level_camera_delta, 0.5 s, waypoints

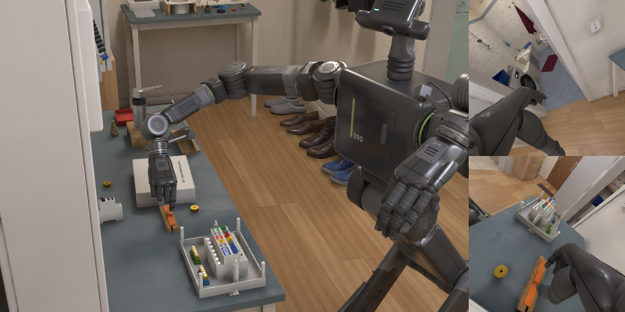R -182 931 1545, 0 100 0, 29 0 -96, 21, tips 15 22 124, 15 72 125, 6 44 74, -9 40 66, -21 39 60. L 289 544 865, 0 100 0, 85 0 52, 96, tips 15 12 123, 21 -106 124, 4 -106 125, -13 -107 122, -28 -104 102. Base. Camera 991, 0 45 89, 100 -1 0

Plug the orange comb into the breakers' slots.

R500528499500501499501t500500501i500500500m500500500r499500500l501500500 L500500500500500500500 B500500500
